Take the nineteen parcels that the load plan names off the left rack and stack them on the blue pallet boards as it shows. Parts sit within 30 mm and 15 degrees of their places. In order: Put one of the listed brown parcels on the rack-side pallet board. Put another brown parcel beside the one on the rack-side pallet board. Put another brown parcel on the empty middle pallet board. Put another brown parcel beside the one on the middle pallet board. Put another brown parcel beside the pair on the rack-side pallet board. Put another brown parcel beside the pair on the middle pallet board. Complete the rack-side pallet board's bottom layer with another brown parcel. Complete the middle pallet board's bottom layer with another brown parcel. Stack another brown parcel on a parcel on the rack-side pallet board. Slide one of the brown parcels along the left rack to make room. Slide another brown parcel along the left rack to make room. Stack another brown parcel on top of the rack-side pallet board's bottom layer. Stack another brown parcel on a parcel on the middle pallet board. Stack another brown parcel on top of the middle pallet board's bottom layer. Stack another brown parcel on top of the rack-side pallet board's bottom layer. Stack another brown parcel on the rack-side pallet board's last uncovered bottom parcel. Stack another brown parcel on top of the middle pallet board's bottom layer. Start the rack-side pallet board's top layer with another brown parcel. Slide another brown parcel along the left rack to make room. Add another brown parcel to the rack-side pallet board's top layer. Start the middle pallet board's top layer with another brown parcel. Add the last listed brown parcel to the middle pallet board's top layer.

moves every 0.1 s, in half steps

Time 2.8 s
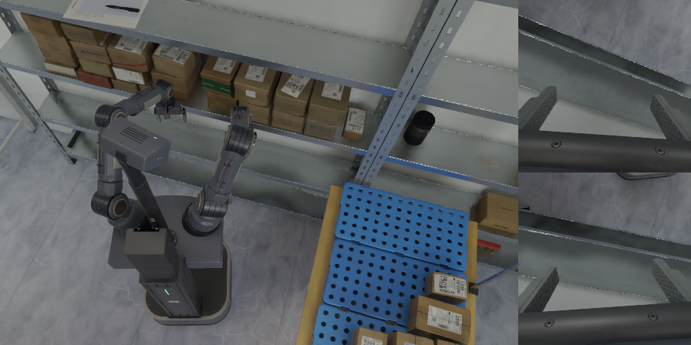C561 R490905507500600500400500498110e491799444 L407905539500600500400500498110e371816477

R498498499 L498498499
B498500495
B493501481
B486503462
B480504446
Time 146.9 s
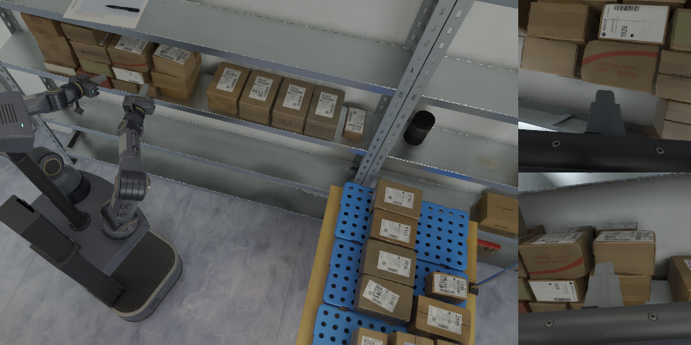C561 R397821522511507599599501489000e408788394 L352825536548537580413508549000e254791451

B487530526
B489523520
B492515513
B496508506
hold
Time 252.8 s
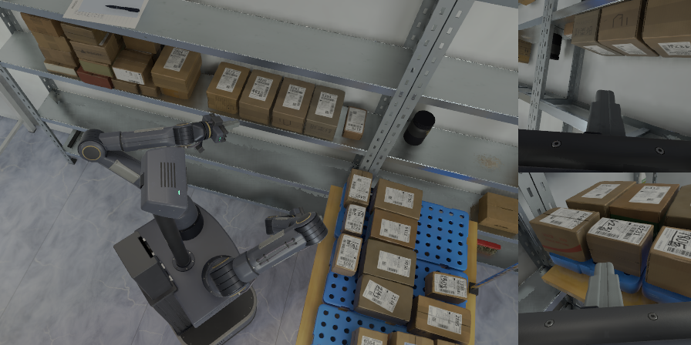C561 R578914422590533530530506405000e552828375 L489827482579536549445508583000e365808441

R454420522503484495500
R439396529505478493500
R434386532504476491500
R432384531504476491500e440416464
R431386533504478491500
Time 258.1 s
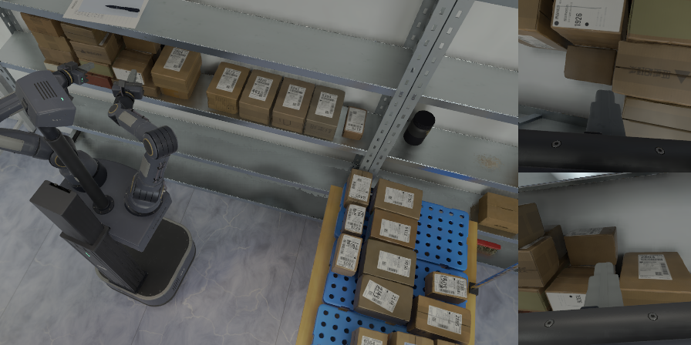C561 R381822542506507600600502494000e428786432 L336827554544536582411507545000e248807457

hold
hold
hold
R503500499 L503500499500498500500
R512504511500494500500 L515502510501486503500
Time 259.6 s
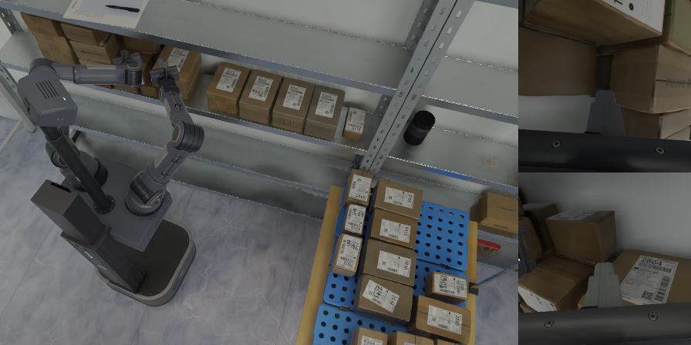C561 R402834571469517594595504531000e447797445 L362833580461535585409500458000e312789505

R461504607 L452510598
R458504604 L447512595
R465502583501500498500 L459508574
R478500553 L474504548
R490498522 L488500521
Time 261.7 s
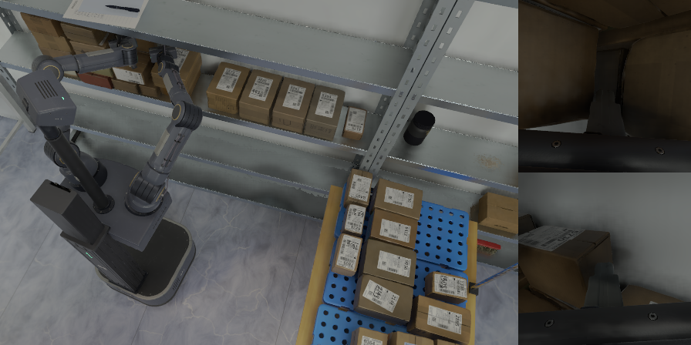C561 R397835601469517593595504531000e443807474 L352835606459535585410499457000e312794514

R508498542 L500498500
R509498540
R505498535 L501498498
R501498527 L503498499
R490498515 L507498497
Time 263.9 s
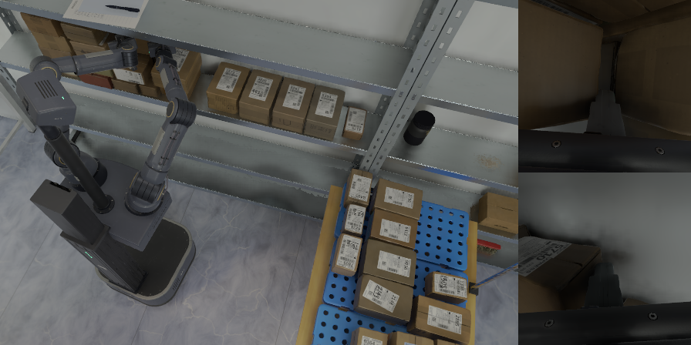C561 R396831603471517594596503529000e438804475 L353831598458534584410500456000e311791510

R472490406 L506492410
R469492421 L502494423
R469494440 L501496442
R470496465 L503498468
L507498486
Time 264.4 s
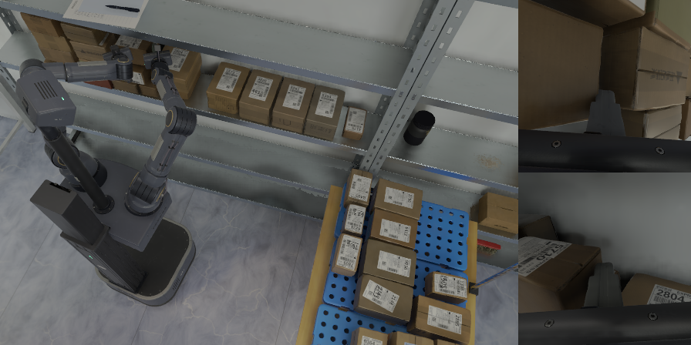C561 R394830587471517594596504529000e440798462 L351830582458534584410500456000e306788503

hold
L512498496
hold
hold
B499496500
B496490500
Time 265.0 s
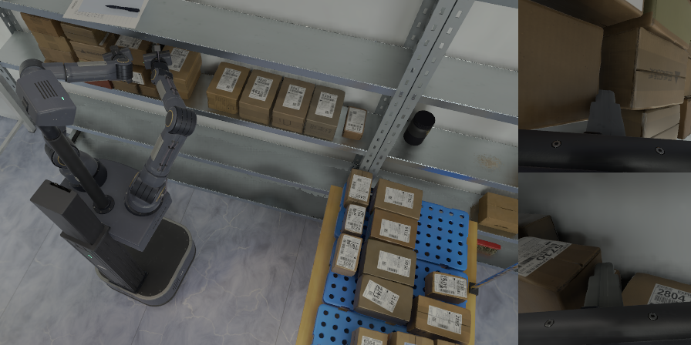C561 R394830587471517594596504529000e440798461 L351830581458535584410499455000e306788503

B493481500
B489474499
B487466499
B484460499
B482454500
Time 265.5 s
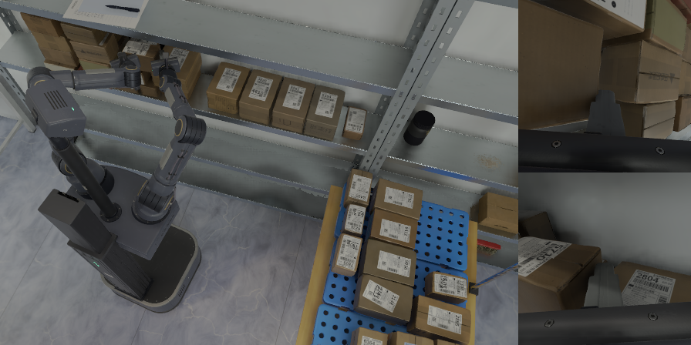C561 R405830576471517594596504529000e451798450 L362830570458535584410499456000e317788492

B480448500
B478443499
B476439499
B474435499
B474432499
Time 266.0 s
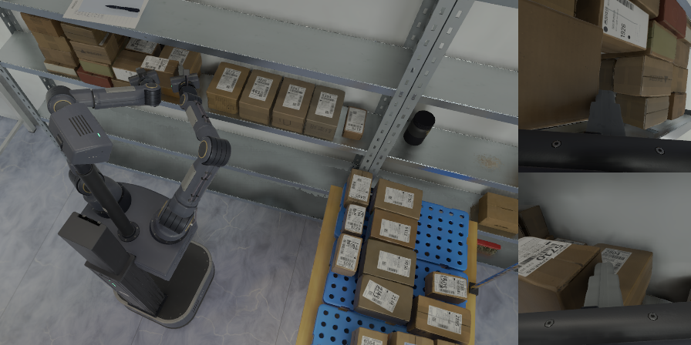C561 R426830556471517594596504528000e474798428 L382830551458535584410499456000e340788470

B473430499
B472430499
R480496494 B472429499
B473431499
B473432499
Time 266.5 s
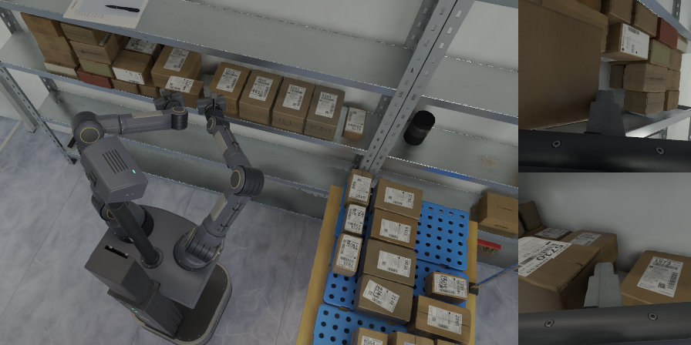C561 R456830526472517594596504528000e501798400 L413830521459534584410499456000e368788443

B474435499
B476438499
B478444499
B480448499
B482454499
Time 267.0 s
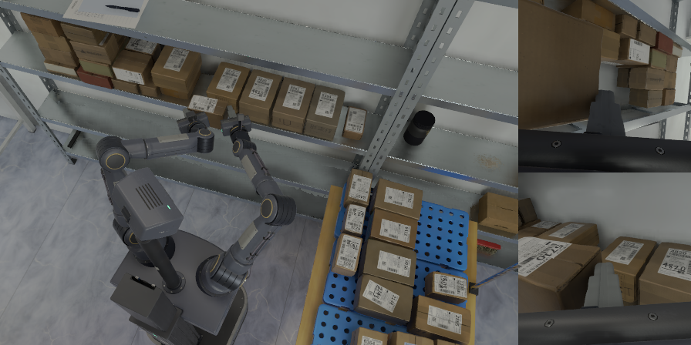C561 R481830502472517594596504528000e525798377 L438830497459534584410499457000e391788420

B484460499
B487466499
L508498498501504498500 B490474500
L507500500 B493481500
B496489500
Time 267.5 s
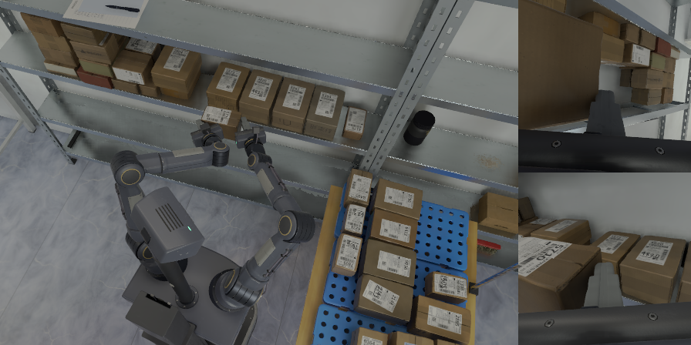C561 R494830489472517595596504528000e537798364 L450830485459534585410500456000e404788407

hold
hold
hold
hold
hold
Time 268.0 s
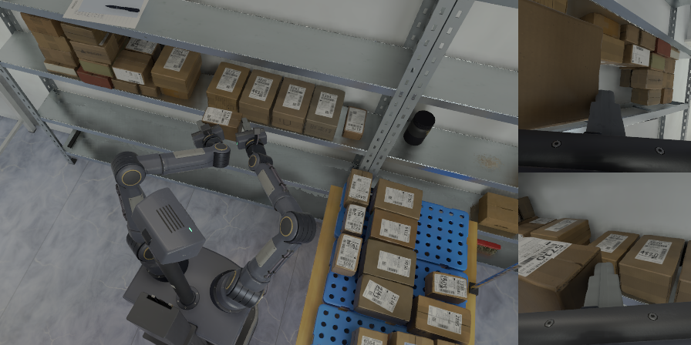C561 R494830489472517595596504528000e538798363 L451830484459534585410500456000e405788407

hold
hold
hold
B497498494
B490493482
B481488466
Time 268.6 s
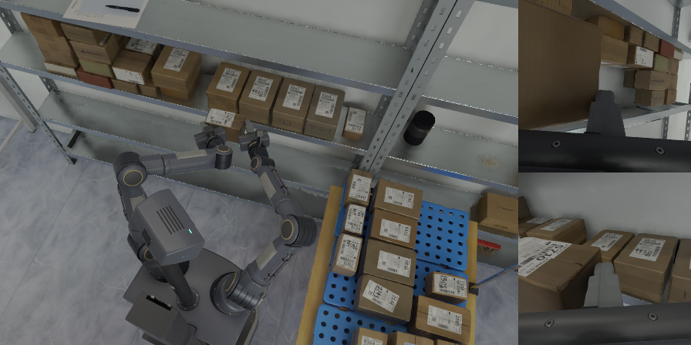C561 R499831485475517595597504524000e539798360 L455831482462535586409500459000e406788406

B472483452
B466479441
B461476432
B458475425
B457475425
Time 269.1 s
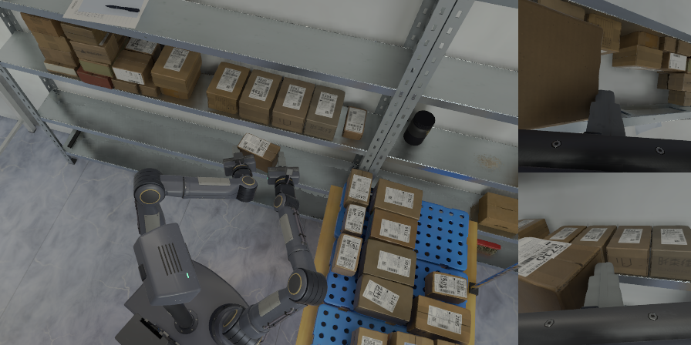C561 R529830451495517598600504504000e542798319 L486830456480534592402500479000e423788392

B458475426
B460476431
B467480441
B473483452
B482488466
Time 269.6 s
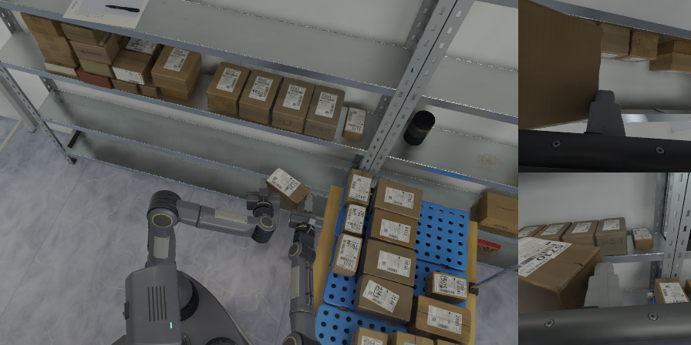C561 R555830404519517597598504480000e536798276 L514830420503534594400500503000e437788374

B490493481
hold
hold
hold
hold
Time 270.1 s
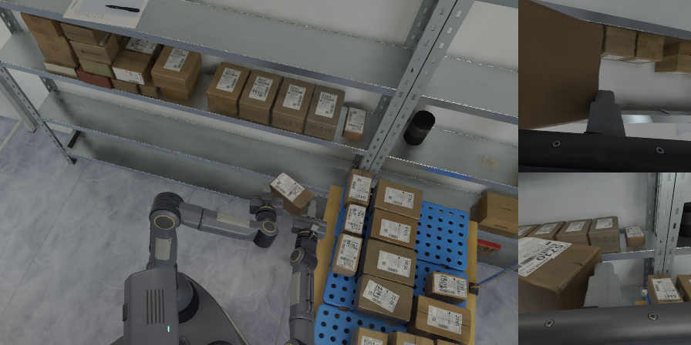C561 R556830402521517596598504478000e535798270 L516830418504534594400500505000e439788372

hold
hold
hold
R482498502500496500500 L511500491
R488508489500500500500 L521510483500510500500
R498522472500508500500 L537524474500518500500
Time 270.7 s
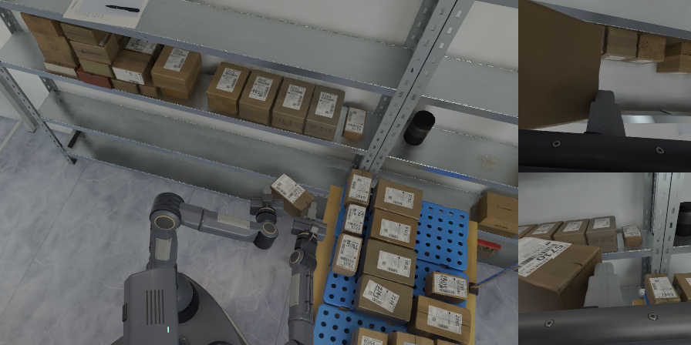C561 R557832399523517596597504476000e534797269 L518832417507534594400500507000e439788371

R511540449500516500500 L555542462500526500500
R520554436500522500500 L569554455501532498500
R525560428500524500500 L577562448500536500500
R524560429500524500500 L578562447500536500500
R524560429500526500500 L579562445498536499500
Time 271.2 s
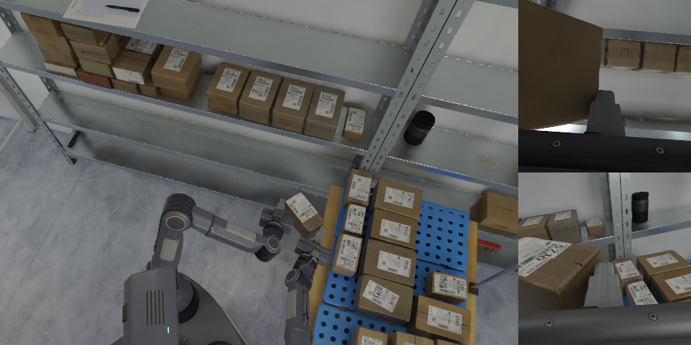C561 R568846381546517587588503453000e532795264 L533846408529534590405499531000e447790372

R523562428500526500500 L580564443498538499500
R523560431500524500500 L578562442500538500500
R523562431500526500500 L581564439500538500500
R523562431500526500500 L580564436500538500500
R522562433500526500500e520514516 L580564436498538499500
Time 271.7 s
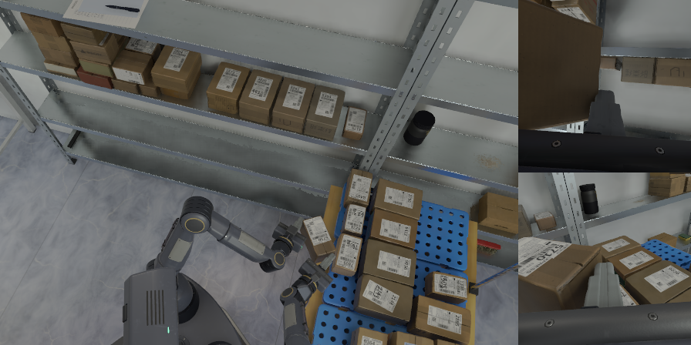C561 R577863361568517571572503430000e534797263 L552863396552534578417499556000e460796372

R522558435501526498500e524518521 L578560435498536499500
R520558439501526498500 L578560432498536499500
R521560437500526500500 L579562431500536500500
R520560439500524500500 L579562428500538500500
R522560440501524498500 L578562425500538500500
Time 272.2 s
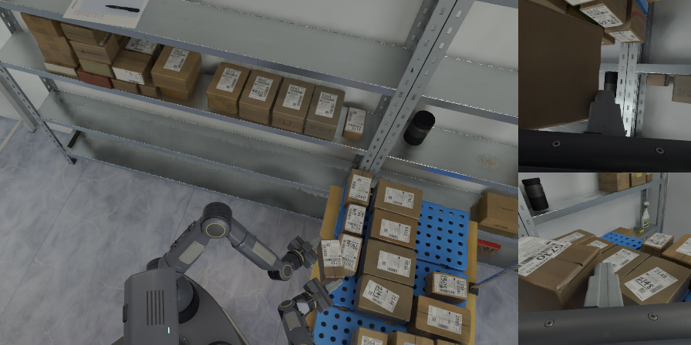C561 R586879342585518550550503414000e542803268 L571878383571534561435499576000e475805372

R522560440503526499500 L576562424498538499500e557554502
R522558443503526499500 L576562424498538499500
R521560444500526500500 L575562423498538499500
R520560453500522500500 L567562427500534500500
R516562462501518498500 L554566435500528500500
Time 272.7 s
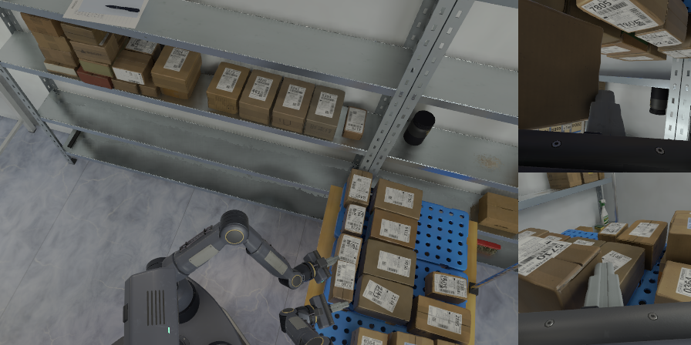C561 R593895326595518527527503404000e552815274 L589895369585534541457499590000e488819372

R510570482501510498500 L536572452497520501500
R502574501e534570538 L515576471497512501500
R495574514 L502576482
R496576517 L500578486
R499574516 L501578484e527564504
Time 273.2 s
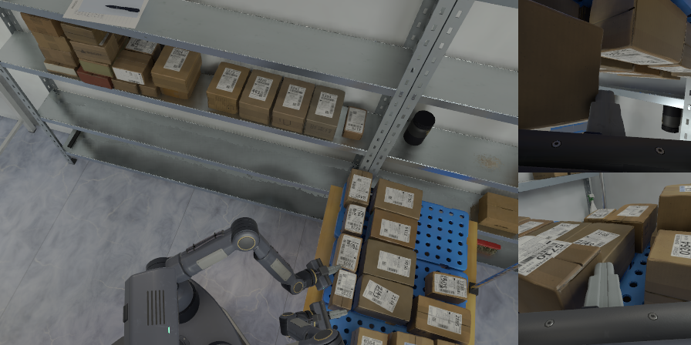C561 R595915323596517523522503403000e561833282 L593914367587534536461499592000e497834371

R499576516e530588506 L501580484e525568505
R500566517e526580498 L506570485
R504556515e517564500 L509558484
R503538517e510544500 L506540485
R499526516e508534496 L501530484
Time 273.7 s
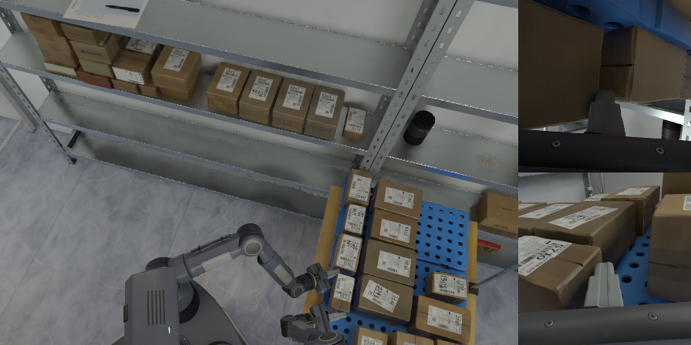C561 R597929324596517522522503403000e566851282 L595929367587534536462499592000e501848372

R495514514e506526492 L500518483
R495508514e505520489 L500512483
hold
hold
hold
R493498503 L501502496
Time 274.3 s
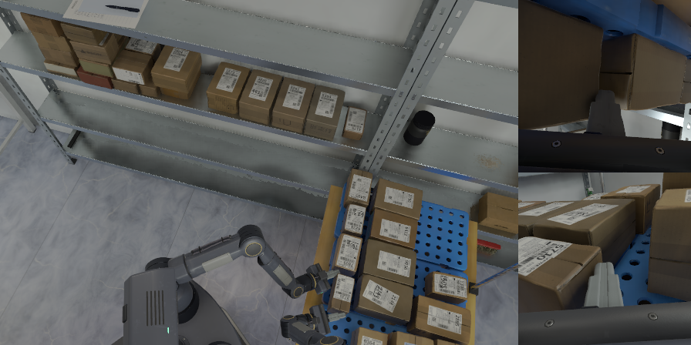C561 R597931324596516523522503403000e568855280 L595931367587534536461500592000e502850372

R495494494 L497498508
R496494492 L471486517
R497494498 L444472522
R499494509 L441468523
R502492518 L454476517
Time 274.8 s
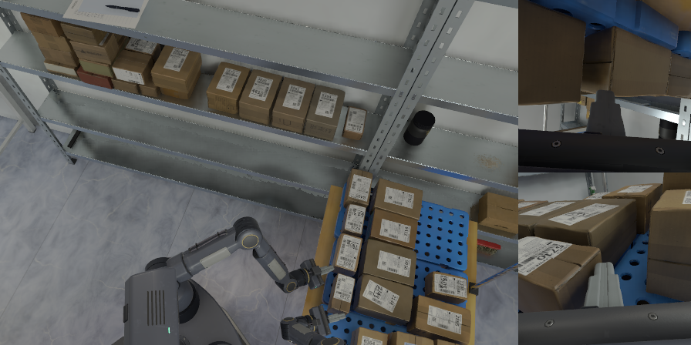C561 R597930324595517525524503403000e568854279 L587927371587534534463500593000e498843377

R506492523 L463478511
R505492525 L463478511
R504492527 L463478511
R501494523 L466480511
R497496508 L478486507
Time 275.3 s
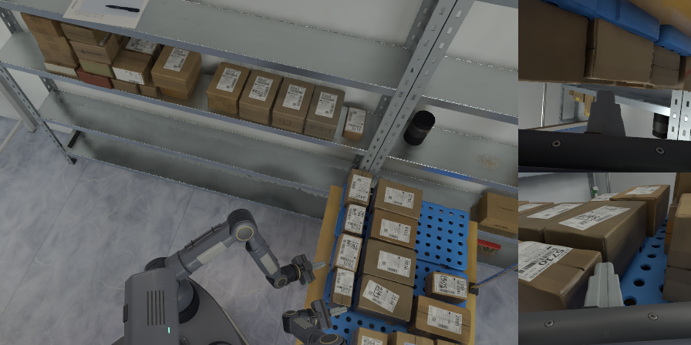C561 R599929330595517525524503403000e567853281 L578922374587535534463500593000e493836381

R486496495 L491494503
R458492498 L492498502
R427486511 L489498502
R409482520 L488498504
R412478519e489514544 L488496504
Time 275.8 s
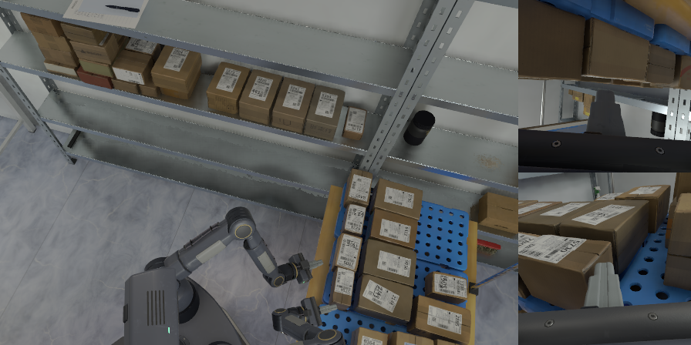C561 R586927331595517525525503403000e566855286 L576921375587535534463500593000e492835382

R423464517500490500500e487490533 L485480504
R435446514501476498500e489458512 L485462504501498498500
R443432509501468498500e489436495 L485450504
R445428506501466498500 L486446503
R447424507498464499500 L483444503500498500500
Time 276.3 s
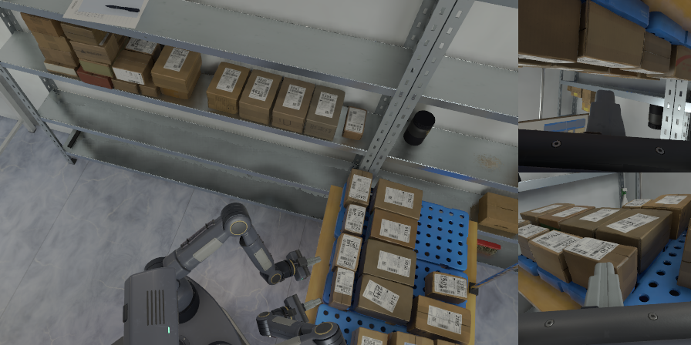C561 R570913335589517543543504410000e563844288 L573913376587534535463500593000e488827383

R448430508498466499500 L484448501
R465456505501478498500 L490466500500498500500
R484482501501492498500
hold
hold
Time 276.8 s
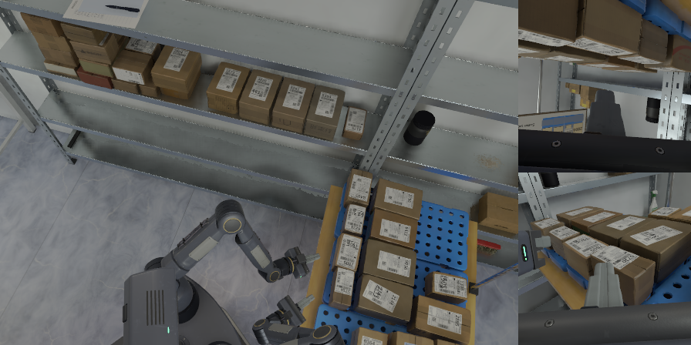C561 R563904336581516557557503418000e561834285 L571906376587534536461500592000e484821382

hold
hold
L497498501
L496498502
hold
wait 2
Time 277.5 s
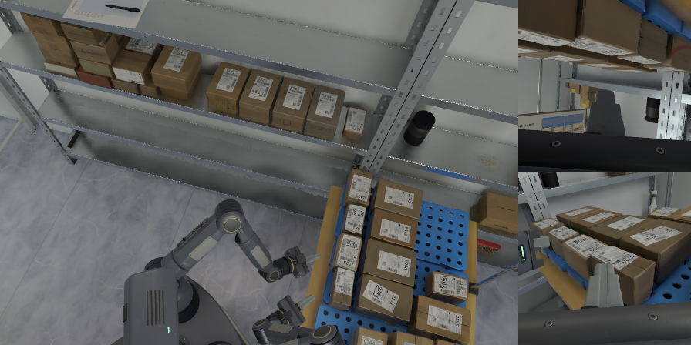C561 R563904336581516557557503418000e561834285 L571906376587534536461500592000e484821382

R495480521500494500500 L480484515500496500500
R492460543500486500500 L457466531498490499500
R487434571500480500500 L432446550498484499500e440450520
R483420588499474502500 L414434562496482499500
R481408599499470502500e440402464 L403426571497480498500
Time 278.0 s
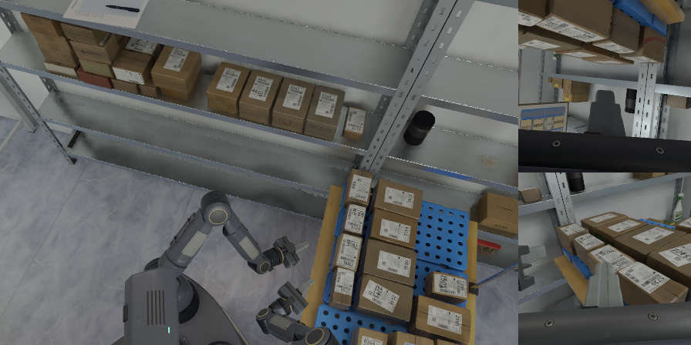C561 R561890351571517568569503428000e554820281 L556894387582534545451502587000e473812385

R480406600499468502500e441412462 L401424573497478498500
R482408601499468502500e446430465 L403426571497478501500
R482410597499470502500 L406428569496478499500
R483406600499470502500 L403424571496476499500
R481406599499468502500 L401424570496478499500
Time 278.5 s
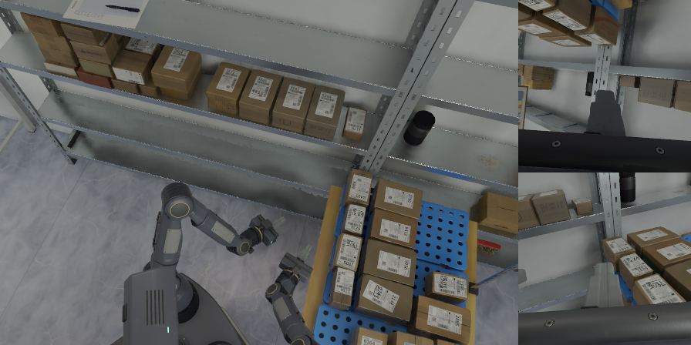C561 R556867377550518585586503449000e541803273 L532875406573536559435505576000e444795384

R480410596500468500500 L402426569498478499500
R483412592500470500500 L405430568498478499500
R487428576499476502500 L424442555496482499500
R490446556499482502500 L444456539497488501500
R494470530500490500500 L469476520500492500500
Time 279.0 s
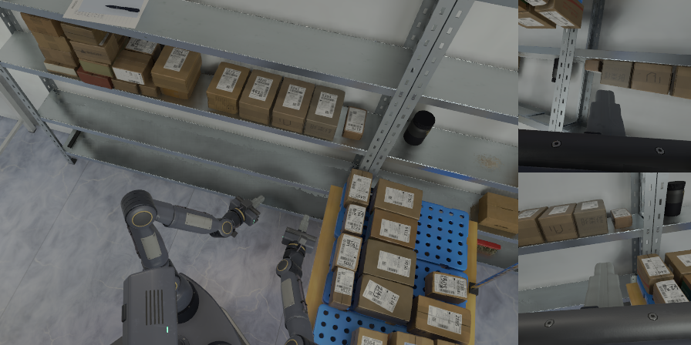C561 R553849397531519593595504468000e537800273 L512861420563537568425507566000e418787373

hold
L498498499
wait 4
R499500497
hold
hold
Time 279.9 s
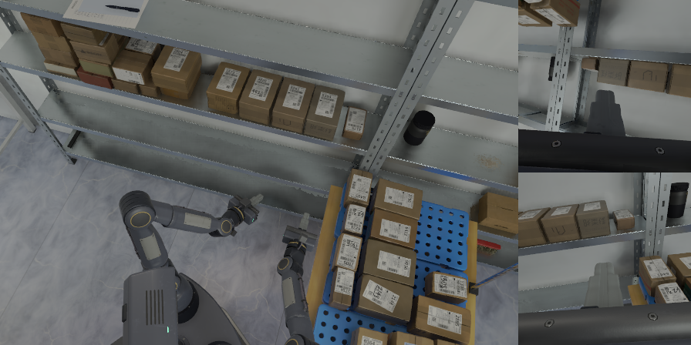C561 R553849397530519593595504468000e538800273 L512861420563537569424507565000e417787372

L499498497
hold
B501502501
B503509504
B506520508
B510531513
R494500505500500500500 L495502507 B513540517
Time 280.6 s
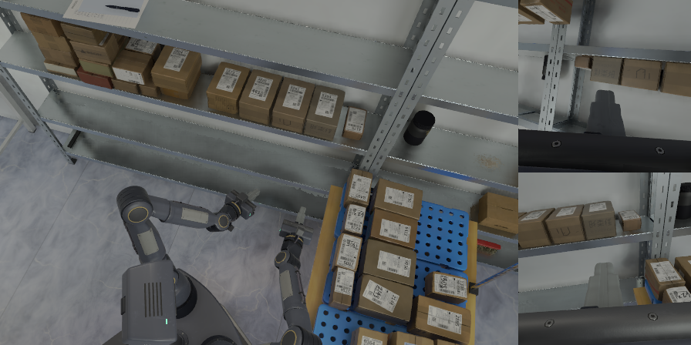C561 R548849406528519594595504470000e536800282 L507860428561537570423507563000e413787379

B515548521
B517556524
B519561527
B521566529
B521567529
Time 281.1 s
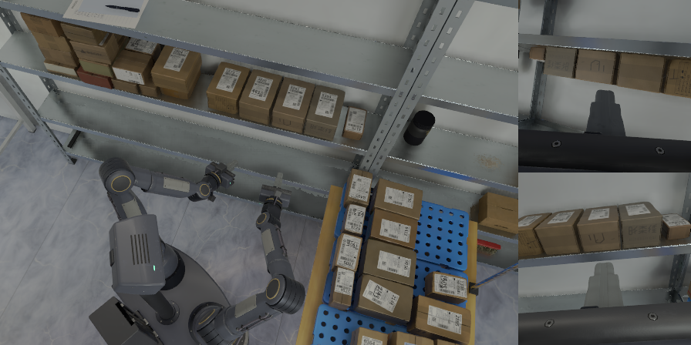C561 R527849443520519596598504479000e525800319 L484861462555537575418507556000e395787404

B521568529
B520567529
B519563528
B518558526
B516552523
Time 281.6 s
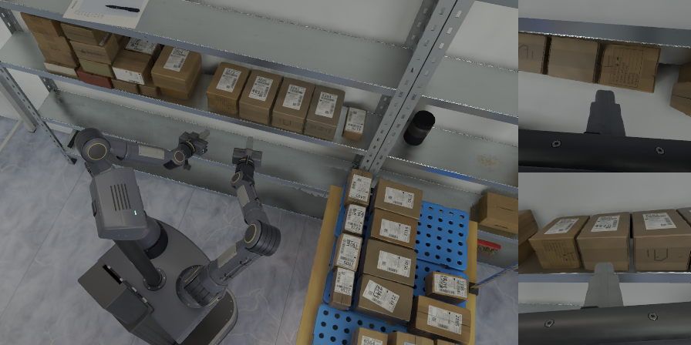C561 R498849483510519598599504489000e509800359 L453861498547537580412507548000e370787431

B513543518
B511534514
B508523510
B504512506
hold
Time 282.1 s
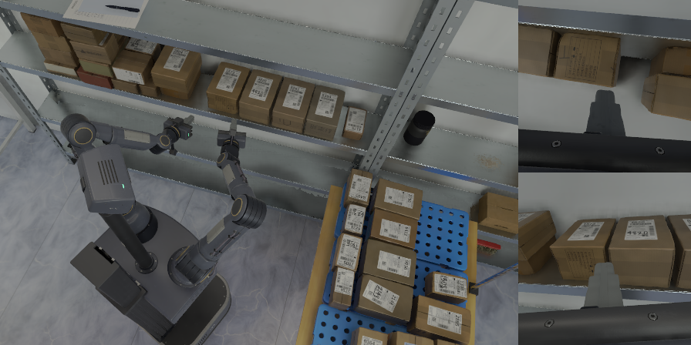C561 R484849501506519598600504493000e500800377 L438861513543537582410507544000e358787443

hold
hold
hold
hold
hold
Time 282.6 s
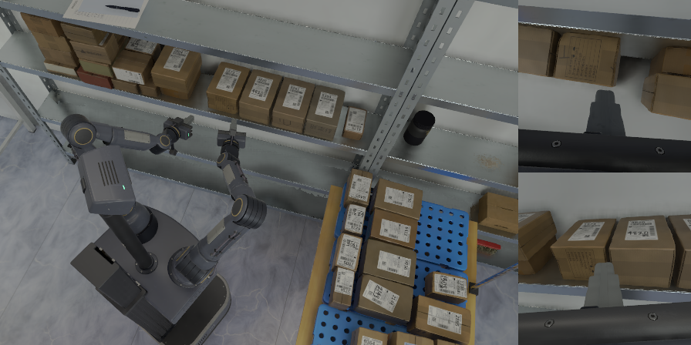C561 R483849501506519598600504494000e500800377 L438861513543537582410507544000e358787443

hold
R508498496 L512496503496494488500
R516498494500498500500 L525496510491488474500
R527498492500496500500 L542494519485480458500
R532498488500494500500 L552492523483472447500
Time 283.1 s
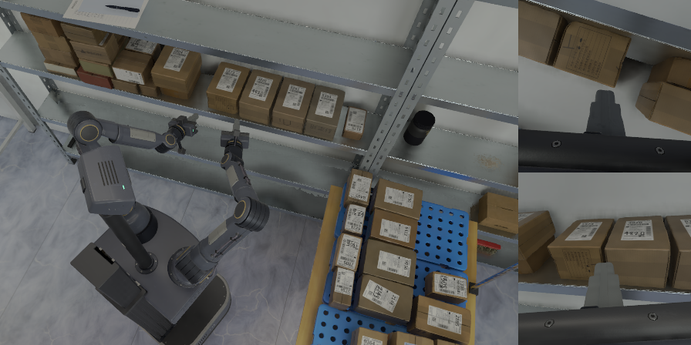C561 R487849500504519598600504495000e503801376 L444860516542534584410530532000e363788447

R537498489500494500500 L560492526480470440500
R537498489500494500500 L560492526480470440500
R537498489500492500500 L558492528479470439500
R535500488500492500500 L557492527480470440500
R535500488502494501500 L557492527480470440500
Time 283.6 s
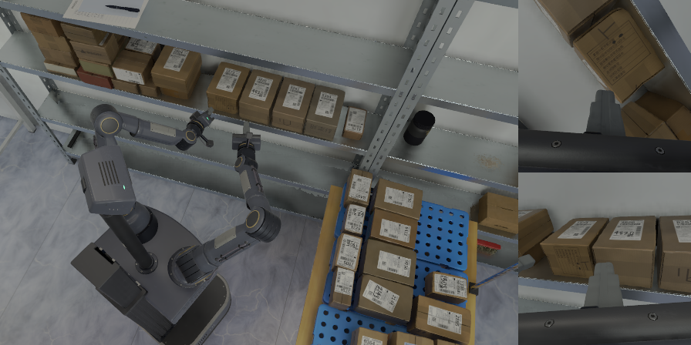C561 R497849498498519598600504501000e511807369 L460858524535530589434575501000e377793458

R536498490502494501500 L557492527479470439500
R536498490500494500500 L557492527479470439500
R534498489501494498500 L556492528480470440500
R532498488501494498500 L554494535481472446500
R528498490500494500500 L549496548484478455500
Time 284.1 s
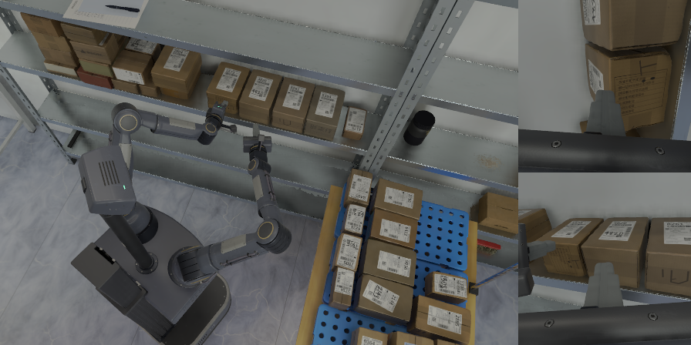C561 R505849495493519598600504506000e520816363 L473857531527531591478594475000e390800466

R516496494 L541498574492488473500
L534502599497494486500
L525504605
L521502600
L517502575
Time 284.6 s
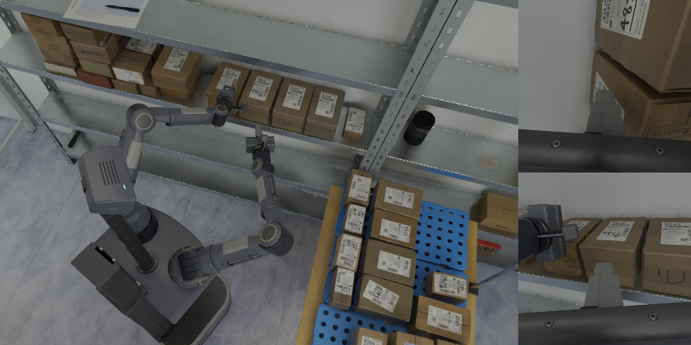C561 R508849495492519598600504508000e522818362 L483858556524531592493595470000e399811474

L512500547
L504500519
hold
hold
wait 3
L496498499
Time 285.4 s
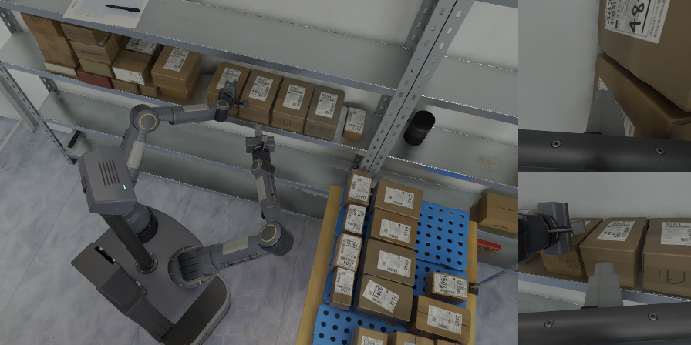C561 R508849495492519598600504508000e522818362 L484859561525531592492595470000e402815476

R497498501
hold
hold
hold
L498500499
L498504499
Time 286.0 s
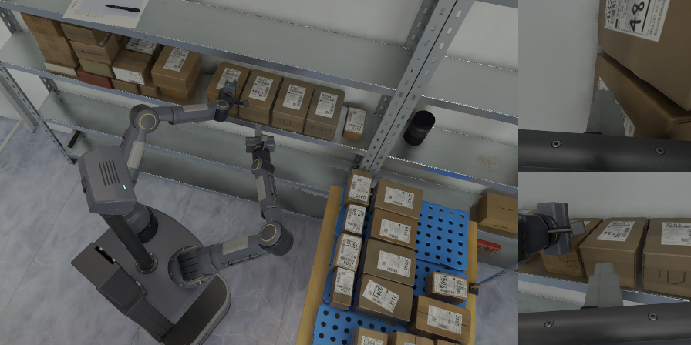C561 R508849495492519598600504508000e522818362 L484859561525531592492595470000e401815476

L498510499
L497512498
L497512498
L498510499
L498498499
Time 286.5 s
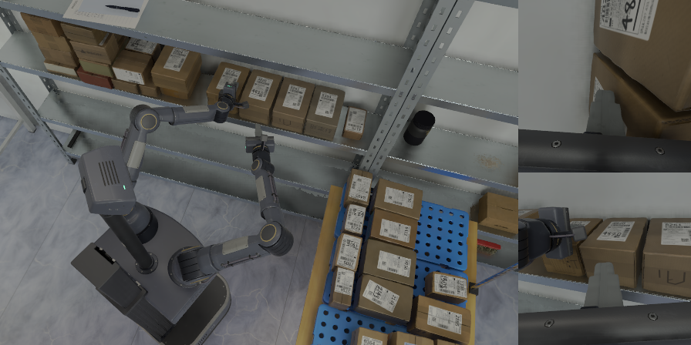C561 R508848495492519598600504508000e522818362 L484861561525530592493595471000e402815477

hold
hold
hold
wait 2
L497500498
L497508498
